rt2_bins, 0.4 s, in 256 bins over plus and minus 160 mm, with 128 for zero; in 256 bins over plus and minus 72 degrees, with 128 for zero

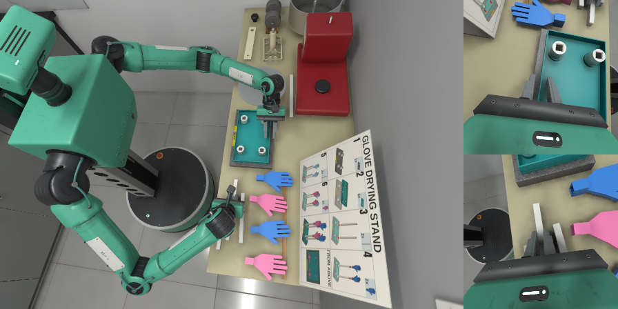R 534 -191 818, 5 58 -81, 100 -9 0, 12. L 675 74 839, -3 -61 -79, -100 5 -1, 24. Base. Camera 662 -399 1739, -15 39 -91, 99 7 -13

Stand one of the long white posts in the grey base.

0 130 131 141 129 133 121 255 132 139 139 132 127 128 199 128 128 128
